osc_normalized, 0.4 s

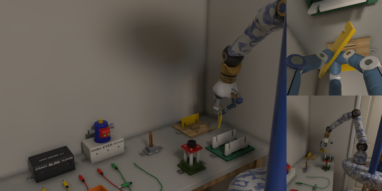R 509 62 127, 27 4 -96, 30 95 12, 1, tips 0 -10 146, 5 5 145, -5 5 145. Camera -577 492 639, 93 -11 -36, -13 -99 -4

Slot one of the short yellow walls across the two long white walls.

[-0.235, -0.169, -0.024, -0.199, 0.137, 0.659, 0.78, 0.000, 0.000, 0.000, 0.000, 0.000, 0.000, 0.000, 0.000, 0.000]
